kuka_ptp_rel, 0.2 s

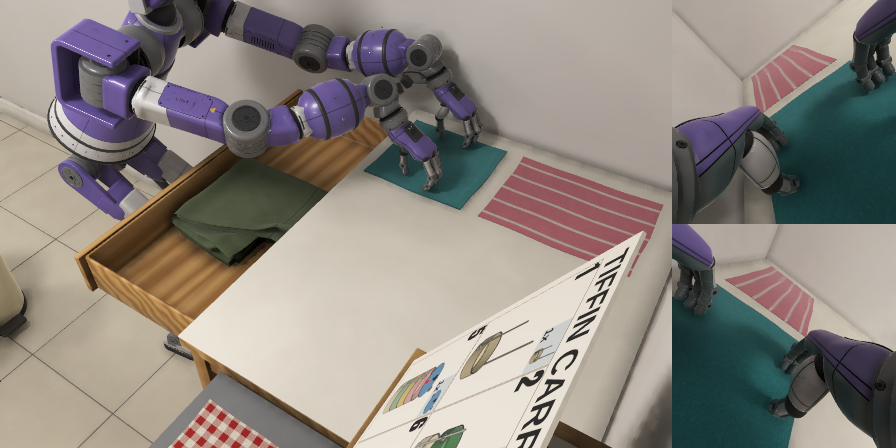R joints 107 1 -67 52 31 -79 63, 710 5 840, 0 0 -100, 96 -27 0, 48, tips 14 16 124, 21 78 125, 4 78 126, -13 79 122. L joints 98 10 -23 43 31 -68 -8, 757 169 839, 0 0 -100, -96 27 0, 48, tips 14 -15 124, 21 -78 125, 4 -79 126, -13 -79 122. Torso joints 327. Base. Camera 938 -1114 1744, -26 68 -68, 94 34 -3

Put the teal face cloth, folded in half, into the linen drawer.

R: PTP_REL {A1 -0.27, A2 -0.22, A3 -0.08, A4 -0.62, A5 -0.18, A6 0.57, A7 -0.04}
R: GRIP(47.4)
L: PTP_REL {A1 -0.19, A2 -0.19, A3 -0.01, A4 -0.63, A5 -0.05, A6 0.71, A7 -0.21}
L: GRIP(47.6)
